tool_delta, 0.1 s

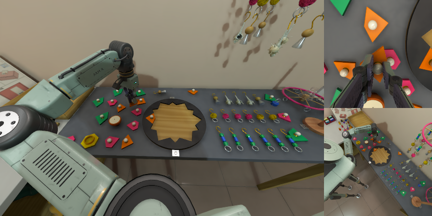R -159 385 454, -1 100 0, 86 1 -52, 16. Base. Head -13 45. Camera 463, 0 70 71, 100 0 0

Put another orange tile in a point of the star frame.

R536545500499501513485 B500500500
